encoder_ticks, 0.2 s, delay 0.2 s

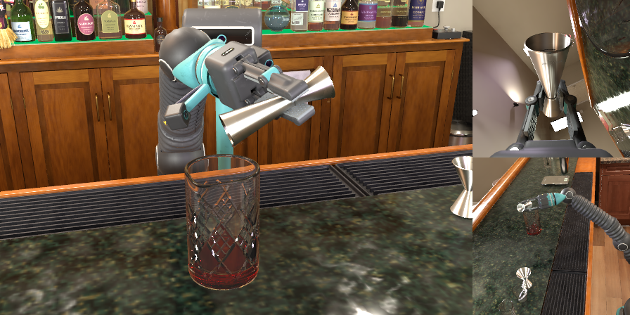R joints 5 28 25 36 47 -93, 791 40 1192, 93 36 -7, -21 37 -90, 20. Torso joints 138. Camera 1329 -164 1347, -90 23 -36, 25 97 0
2103,2369,2333,2463,2585,985,20,138

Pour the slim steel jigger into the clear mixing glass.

2066,2401,2257,2312,2680,850,0,138
